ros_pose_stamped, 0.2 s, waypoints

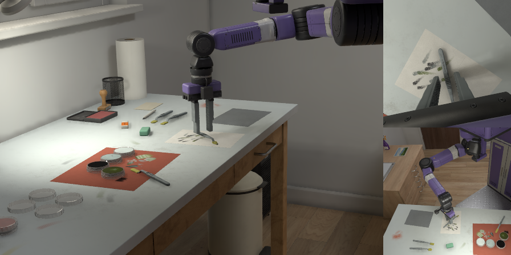R 750 255 809, 0 0 -100, 9 -100 0, 32. Camera -1026 908 1342, 91 -32 -27, -34 -94 -3
pose: {position: {x: 0.7499, y: 0.2553, z: 0.8088}, orientation: {x: 0.999, y: 0.043, z: -0.001, w: 0.001}}
gripper: {position: 0.0320}

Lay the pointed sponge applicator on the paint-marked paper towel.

pose: {position: {x: 0.7505, y: 0.2556, z: 0.8414}, orientation: {x: 0.999, y: 0.043, z: -0.002, w: 0.000}}
gripper: {position: 0.0499}
